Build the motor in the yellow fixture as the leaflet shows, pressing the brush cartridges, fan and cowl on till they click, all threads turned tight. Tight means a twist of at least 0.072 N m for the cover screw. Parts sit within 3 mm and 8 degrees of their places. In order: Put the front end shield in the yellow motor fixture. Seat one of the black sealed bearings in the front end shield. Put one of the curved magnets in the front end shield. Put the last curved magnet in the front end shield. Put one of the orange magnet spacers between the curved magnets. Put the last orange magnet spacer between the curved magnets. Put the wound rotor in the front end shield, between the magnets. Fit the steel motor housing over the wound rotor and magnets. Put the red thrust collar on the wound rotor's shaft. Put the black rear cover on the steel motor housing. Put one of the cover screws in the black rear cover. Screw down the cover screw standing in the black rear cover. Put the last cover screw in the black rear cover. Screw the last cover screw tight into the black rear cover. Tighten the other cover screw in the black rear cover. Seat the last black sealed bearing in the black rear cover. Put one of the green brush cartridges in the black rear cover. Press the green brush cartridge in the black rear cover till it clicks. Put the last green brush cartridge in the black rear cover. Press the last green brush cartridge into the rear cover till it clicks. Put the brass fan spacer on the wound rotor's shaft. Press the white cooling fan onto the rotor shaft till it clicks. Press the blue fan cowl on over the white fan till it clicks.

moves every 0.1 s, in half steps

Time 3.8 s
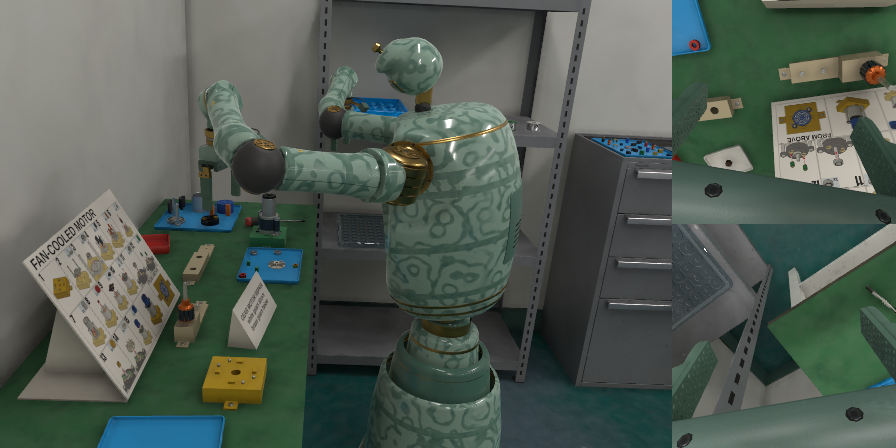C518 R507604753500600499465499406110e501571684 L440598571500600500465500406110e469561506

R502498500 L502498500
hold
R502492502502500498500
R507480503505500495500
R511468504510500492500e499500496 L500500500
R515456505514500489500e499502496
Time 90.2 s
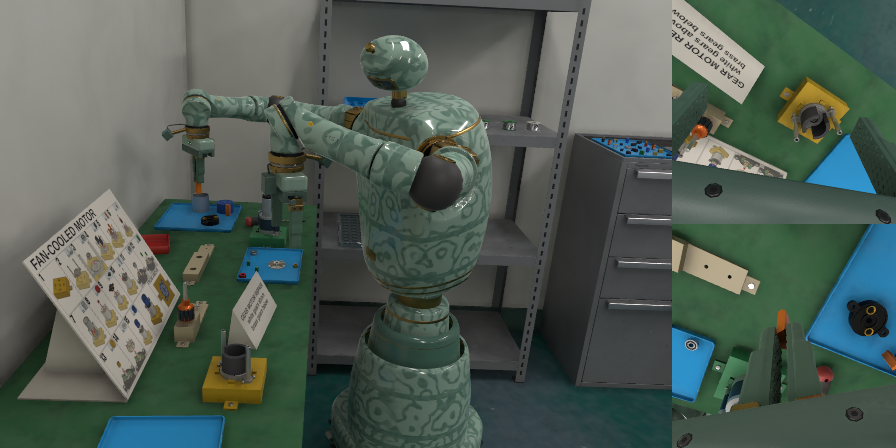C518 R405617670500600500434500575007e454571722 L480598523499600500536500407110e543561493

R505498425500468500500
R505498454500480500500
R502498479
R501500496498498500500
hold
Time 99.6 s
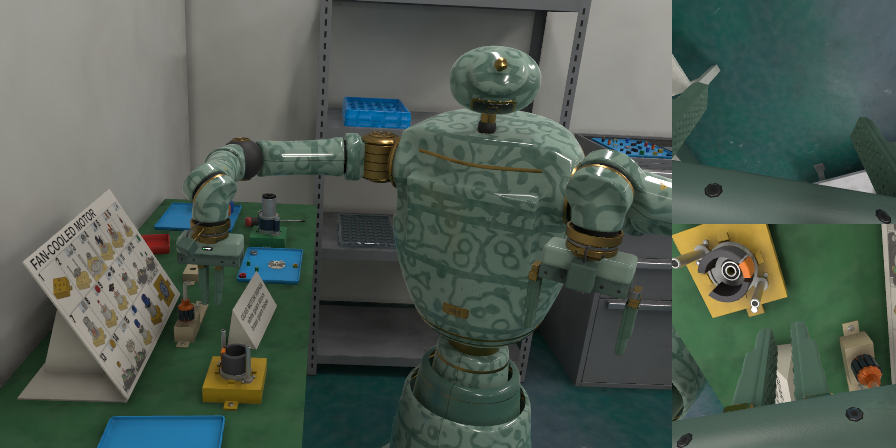C518 R447625502499600500400500504013e450574577 L587598436499600500584500446110e653561450

B499478446
B499476439
B498474433
B498471427
B498469423
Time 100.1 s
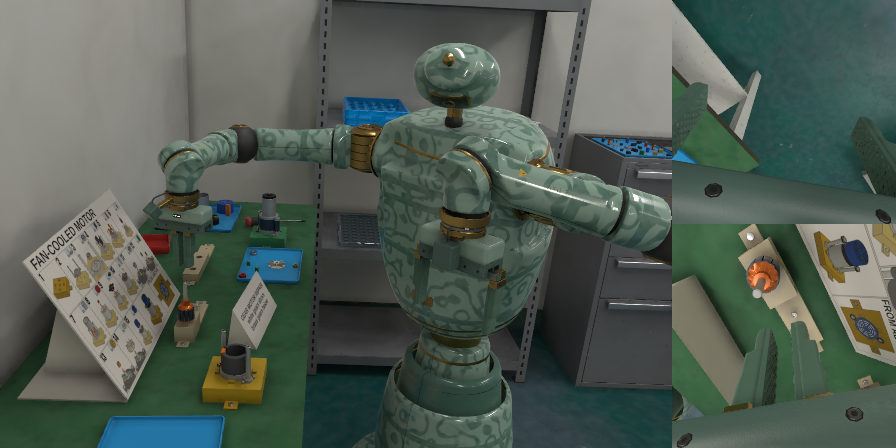C518 R423625549500600500404500529013e444574618 L542598451499600500568500427110e612561447

B498468420
B498467417
B497467417
B497467417
B498467418
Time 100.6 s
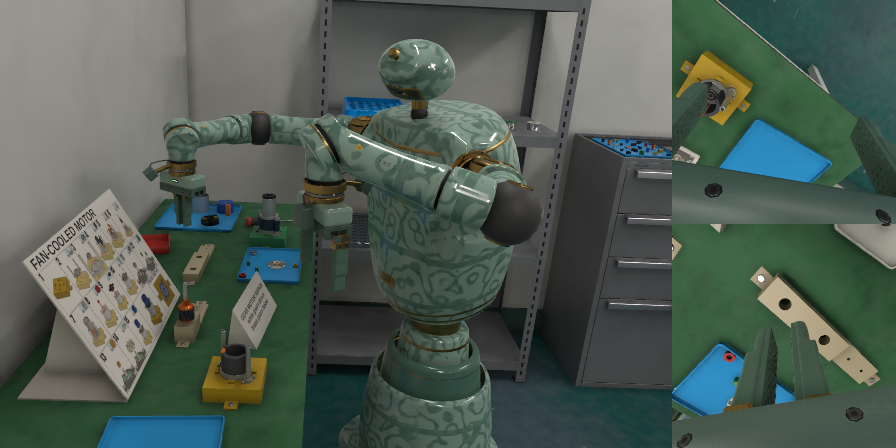C518 R409625612500600500417500556013e450574672 L494598484500600500543500410110e560561459

B498469421
B498470425
B498472430
B499474437
B499477442
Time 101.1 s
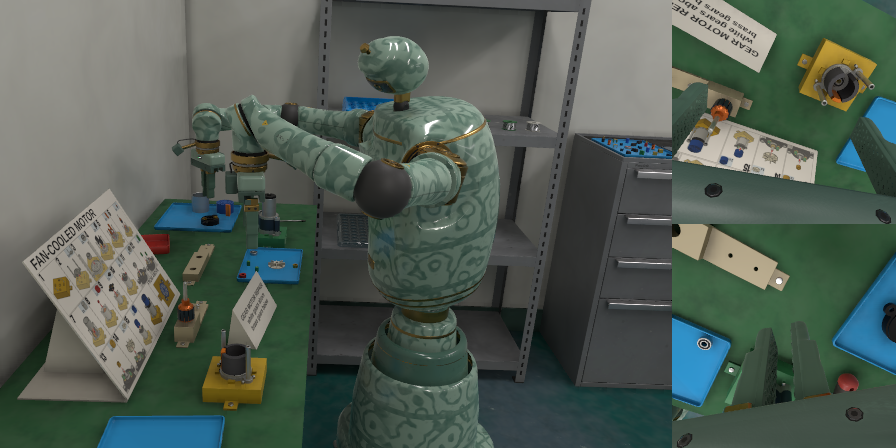C518 R414625670500600500435500576013e469574717 L461598523500600500517500401110e517560482

B499480450
B499484458
B499487468
B500491477
B500495487
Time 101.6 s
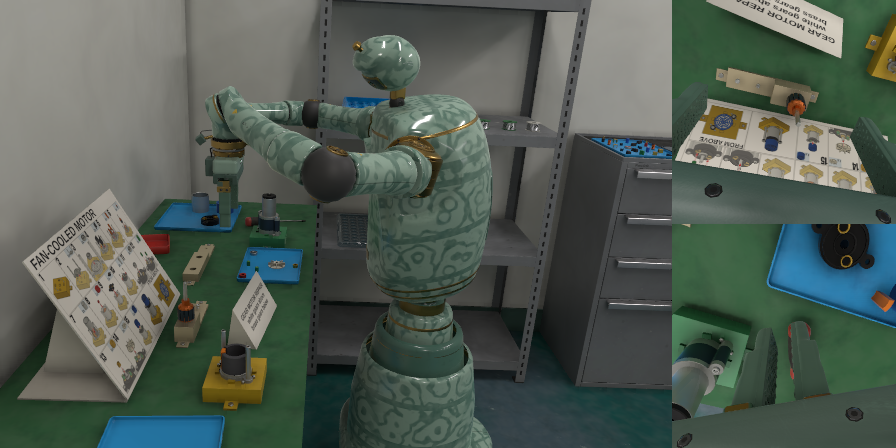C518 R423625700499600500447500585013e484574738 L448598548500600500503500400110e498560498

hold
hold
hold
hold
hold
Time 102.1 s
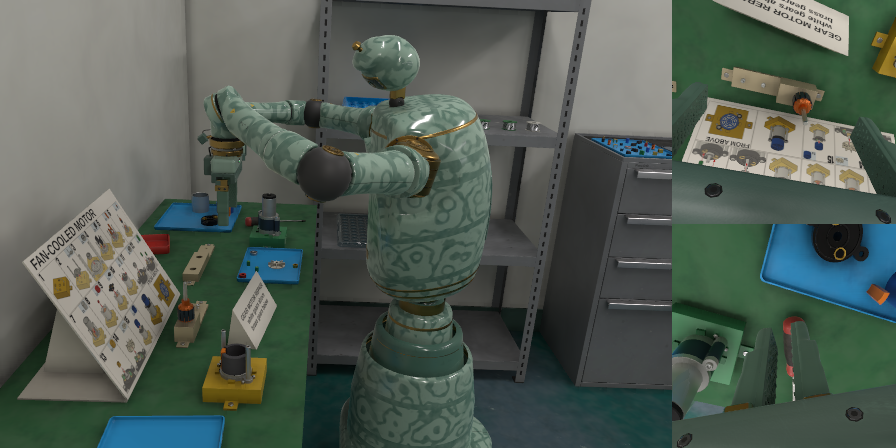C518 R423625701500600500447500585013e485574739 L447598549499600500502500400110e497561499

hold
hold
R499502513500508500500
R494506528500520500503
R487512552500538500500
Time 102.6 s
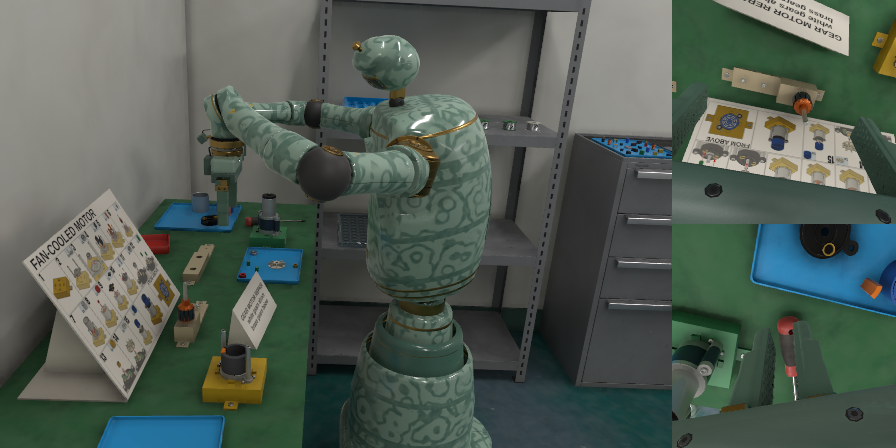C518 R422626705500600500456500590016e485575739 L447598549499600500502500400110e497561499

R481518572500554500500
R476530589500566500500
R475542593500570500500
R481556582500562502500
R483564565502550502503
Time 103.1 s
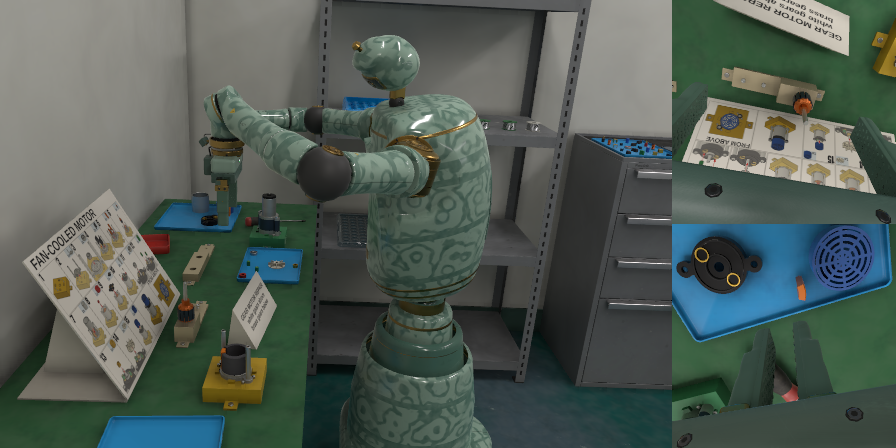C518 R417635725500600499507501600016e487580741 L447598549499600500502500400110e497561499

R490560539502530502500
R495546515500512500500
R501524504
hold
hold
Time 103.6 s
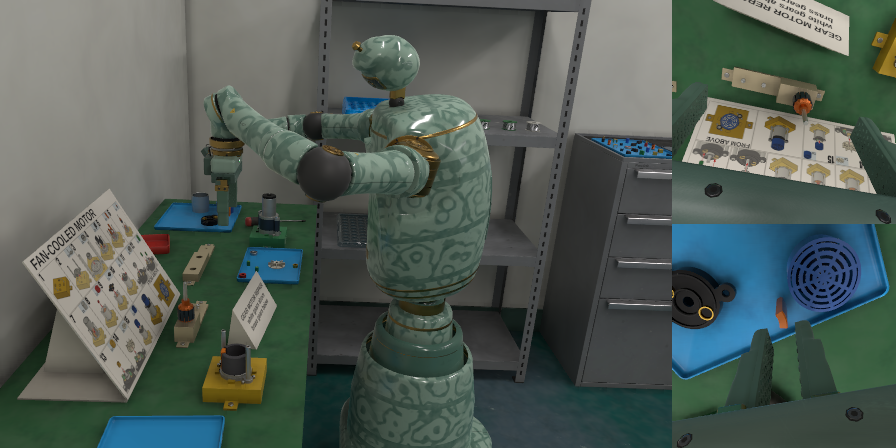C518 R415645730500600500521500598019e487584739 L447598549499600500502500400110e497561499

hold
R500514498500496502500
R498528498500490502500
R500536498500490500500
R500532498
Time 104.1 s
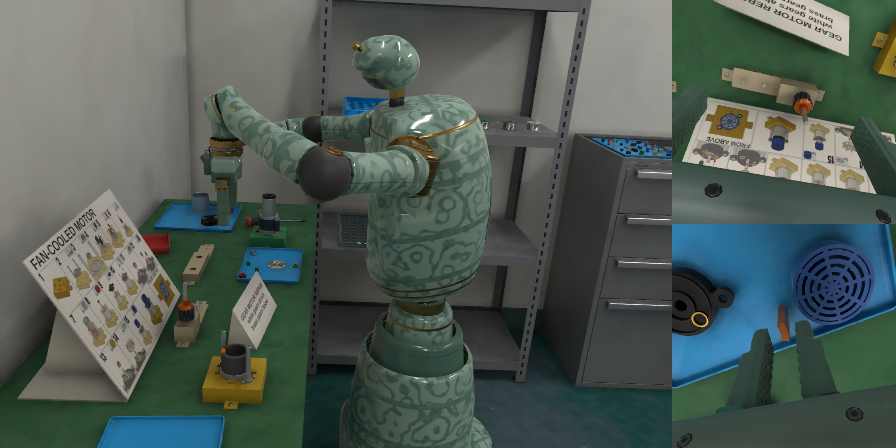C518 R415650730500600500516500599019e486586738 L447598549500600500502500400110e497561499

R502520500
R500506500
hold
hold
R502498500500500500488
hold
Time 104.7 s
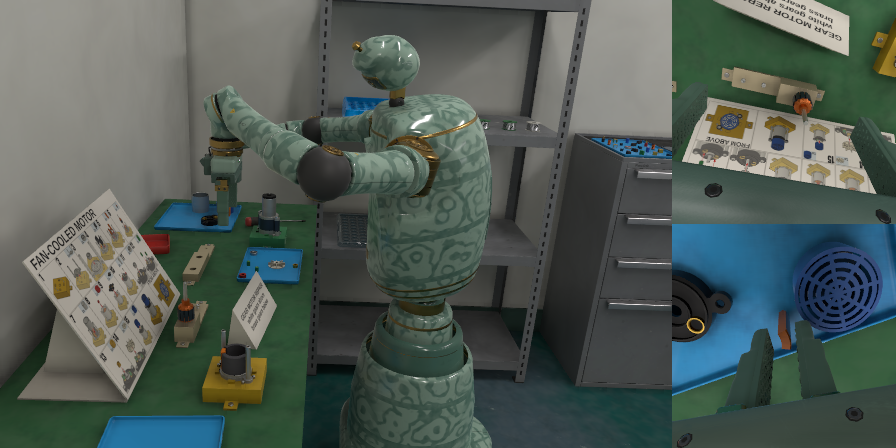C518 R415653730500600500516500599014e486588738 L447598549499600500502500400110e497561499

hold
hold
R500496500
R500482500500500502497
R500460500
R502430500
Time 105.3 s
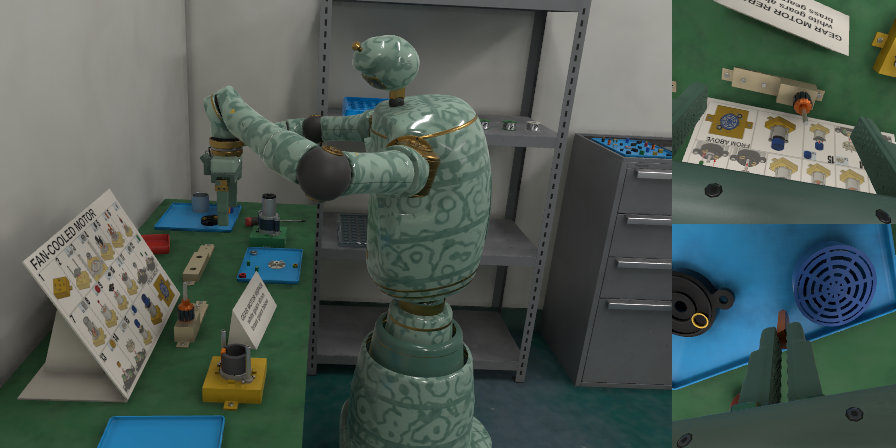C518 R415650730499600500516500599007e487586739 L447598549500600500502500400110e497561499

R502406500
R502388491502504498500
R504382479502512498500
R508402441500530500500
R513430405500548500500
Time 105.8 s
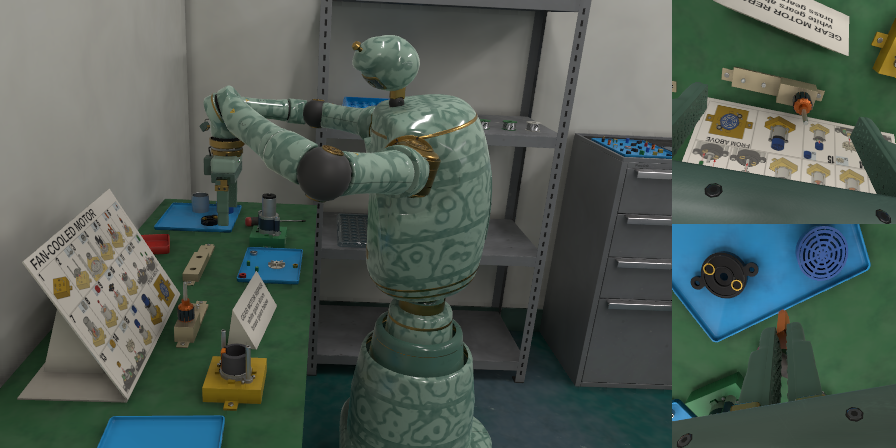C518 R416622724499600500526500597007e486574740 L447598549500600500502500400110e497560499

R516460382500560500500
R516480374500564500500
R518494372500566498500
R517498370500568498500
R517500370500568500500
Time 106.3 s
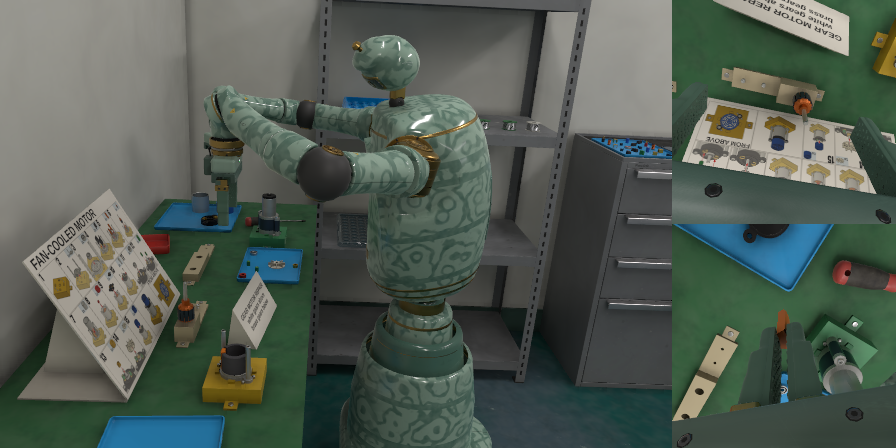C518 R419616695500600501570499571007e478575731 L447598549500600500502500400110e497561499

R519500369498568502500
R518498372498568500500e462506435
R518500372498568500500e459498425
R518498372500568500500e462496418
R518500372500566500500e467496413
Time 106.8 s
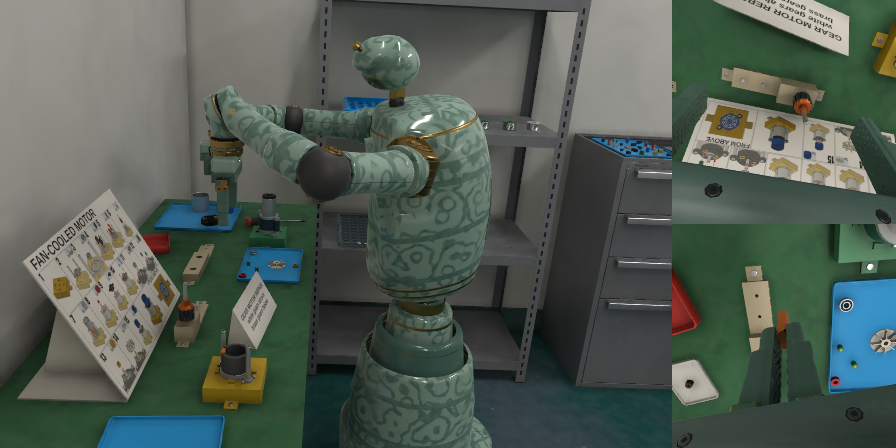C518 R423617660500600501599500517007e467577712 L447598549500600500502500400110e497561499

R516498382498562500500e474496416
R515498399498554502500e479496421
R511498428498540502500e488496445
R505498456500526500500e494496464
R502500479e499498484
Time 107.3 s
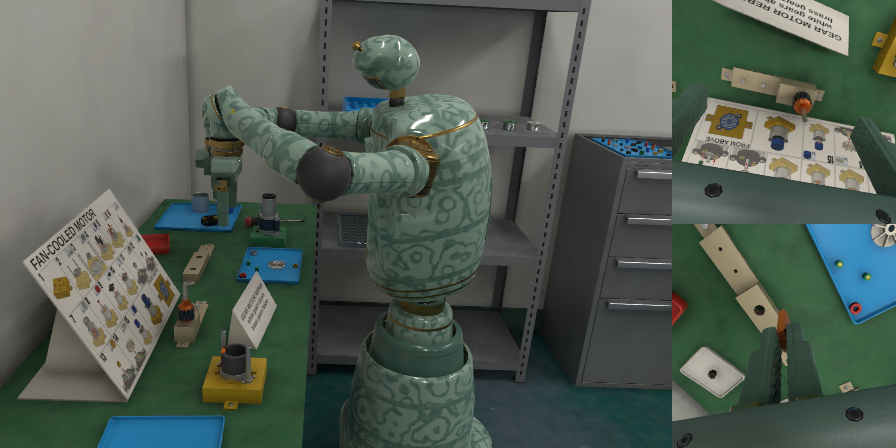C518 R427616634500600501595500468007e462575694 L447598549499600500502500400110e497560499

hold
R502498500498500500500
hold
hold
hold
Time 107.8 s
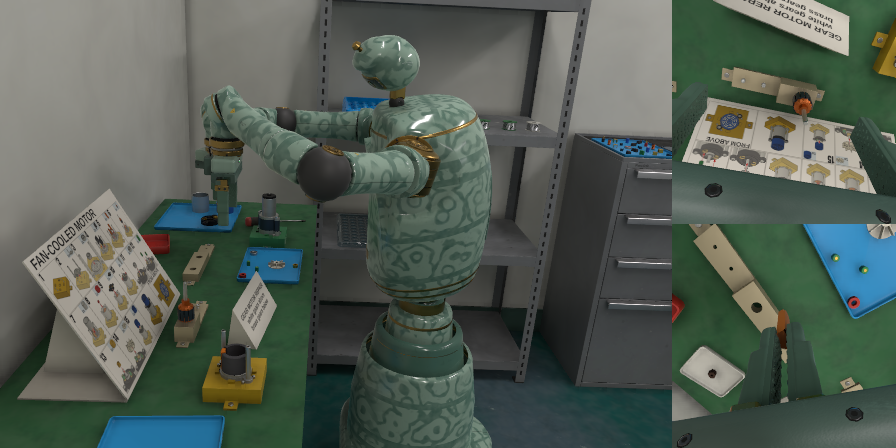C518 R427616633501600500594499467007e462575694 L447598549499600500502500400110e497561499

B500503502
B499510505
B497517508
B496524511
B496530515
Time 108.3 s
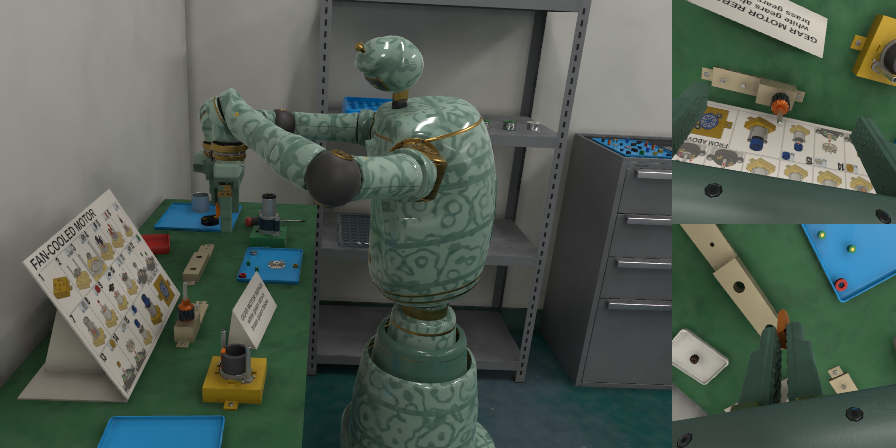C518 R428616621501600500595499470007e462575685 L451598538499600500505500400110e501561491

B495536517
B494541520
B493546523
B493549525
B492553526
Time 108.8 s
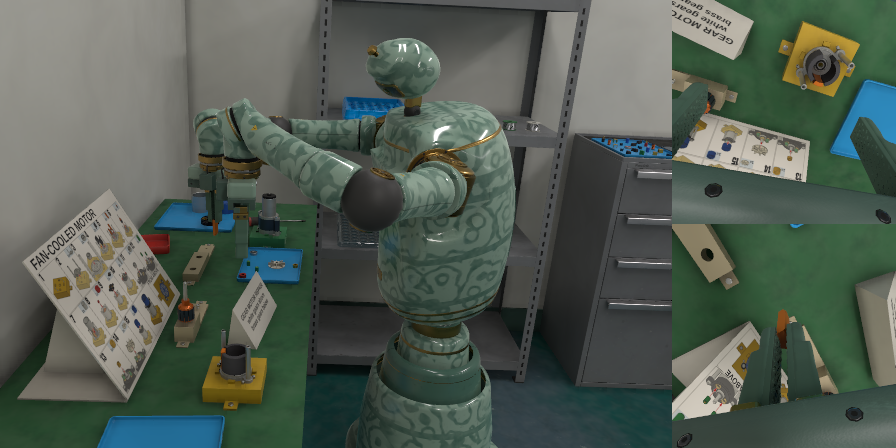C518 R433616586501600500597499478007e462575655 L463598505499600500513500401110e516561465

B491556527
B491557528
B491558529
B491558528
B491557528
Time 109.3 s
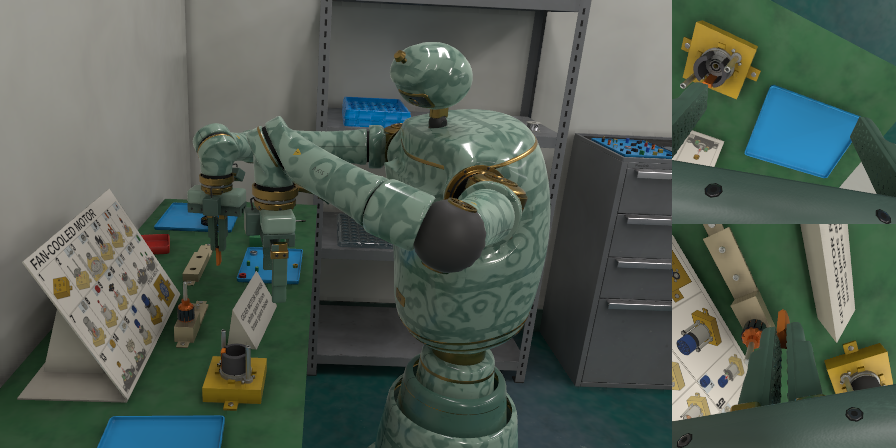C518 R444616542501600500599499488007e465575614 L482598465499600500523500403110e539561430

B492554527
B492552526
B493548523
B494544521
B494539519
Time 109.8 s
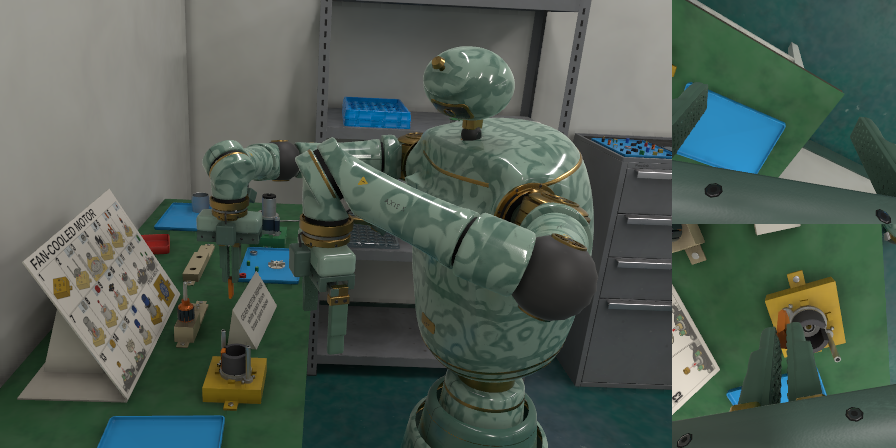C518 R455616509501600500600499496007e472575578 L499598435499600500531500405110e562561402

B495533517
B496527514
B497521510
B498514506
B499507503
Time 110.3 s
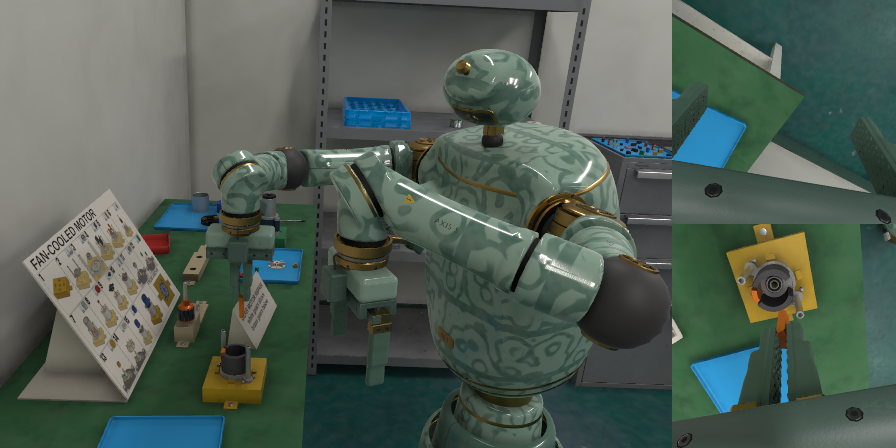C518 R463616490501600500600499501007e476575560 L511598418499600500536501407110e574561389

hold
hold
hold
hold
R505512505
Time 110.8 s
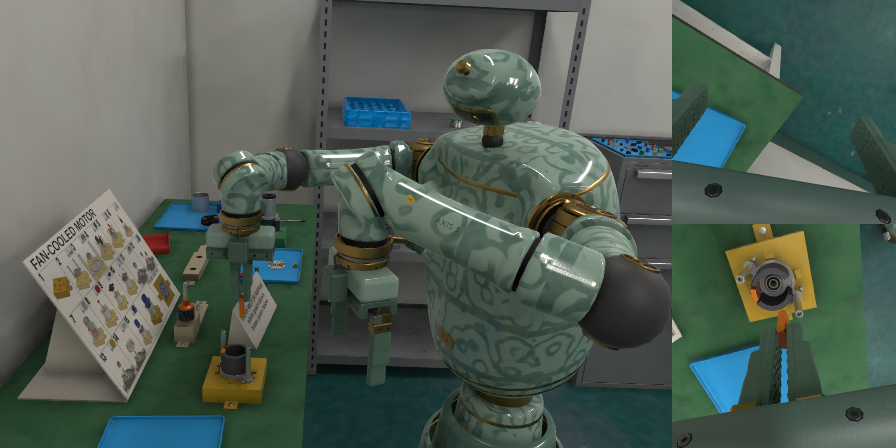C518 R463617490501600500600499501007e476575560 L511598418499600500536500407110e574561388

R506530509500500498500
R508554509498498492500
R507566505497498488500
R505560503500500490500
R504542501500500492500
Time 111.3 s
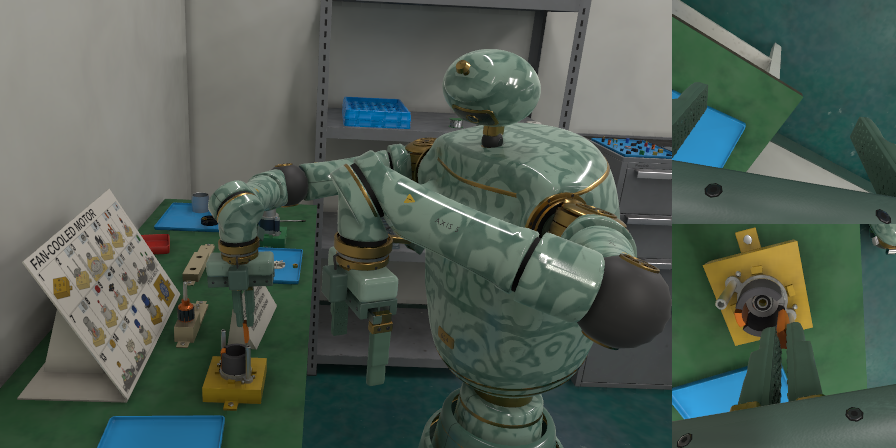C518 R465631492508600500600492501007e477584562 L511598418499600500536500407110e574561388

R504520499499500496500
hold
hold
R498510502
R496522501498500498500
R498532500
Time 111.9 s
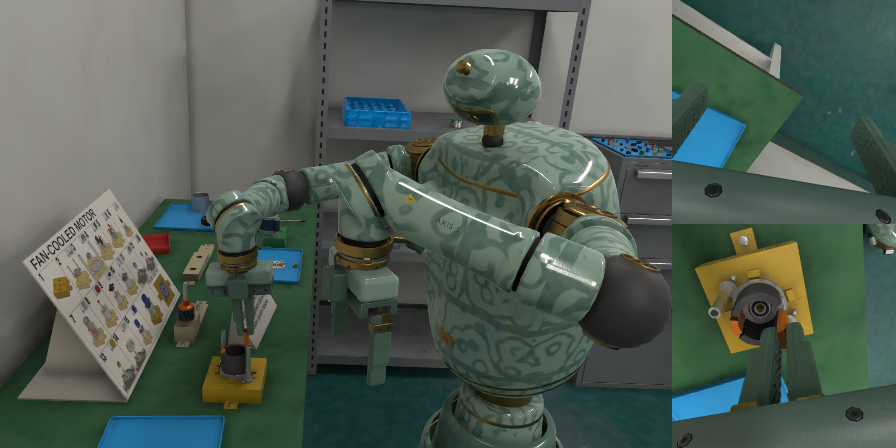C518 R464635492509600499600491502007e477588562 L511598418499600500536500407110e574561388

R500534500
R502534500
R502528502
R500516502
hold
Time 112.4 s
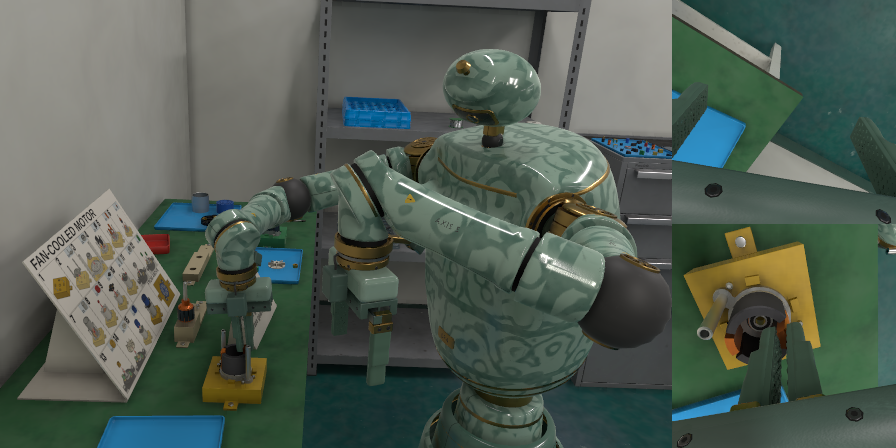C518 R464642492510599498600490502007e478592562 L511598418499600500536500407110e574561388

R502498500
hold
hold
hold
R500502502500498500500
R500506502
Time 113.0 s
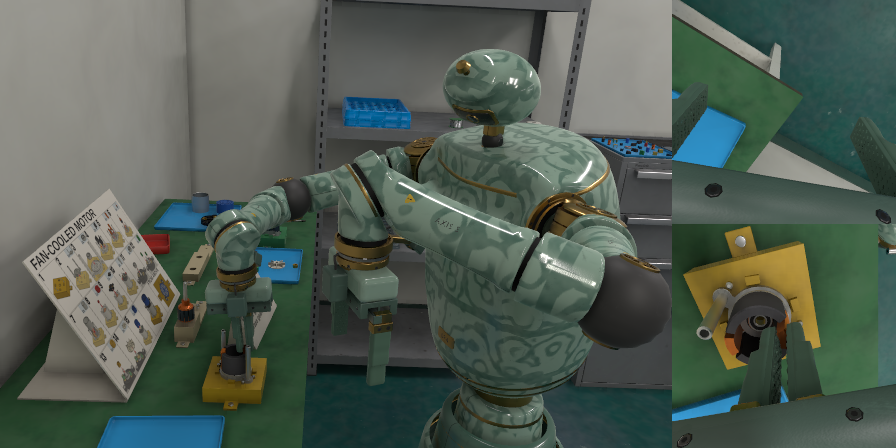C518 R464643492510600498600490502007e478592562 L511598418499600500536500407110e574561388

R500508502
R502508502
R502506502
R502504502
R502502500
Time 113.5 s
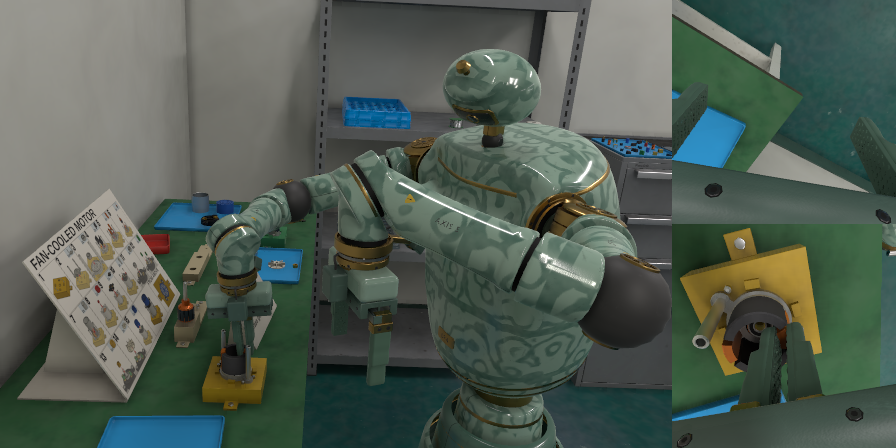C518 R465645492510599498599490502007e479593562 L511598418499600500536500407110e574561388

hold
hold
R500500500
R500500500500500500506
hold
